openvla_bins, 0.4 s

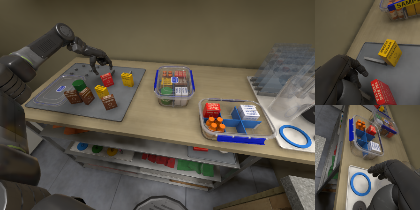R 602 83 329, 2 68 74, -83 -40 40, 96, tips 15 -12 123, 21 106 124, 4 106 125, -13 107 122, -28 104 102. L -289 -189 696, 3 67 74, -78 48 -41, 41, tips 15 -8 124, 15 -85 126, 6 -43 74, -10 -40 66, -22 -39 60. Base. Head 19 43. Camera 1336, -3 -68 -74

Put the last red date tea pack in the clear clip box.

128 128 128 128 128 128 255 128 128 128 128 128 128 128 128 128 128 128 128 128 128 128 129 138 138 128 128 128 110 128 128 128 128 128 128 128 128 128 128 128 128 128 128 128 128 128 128 128 128
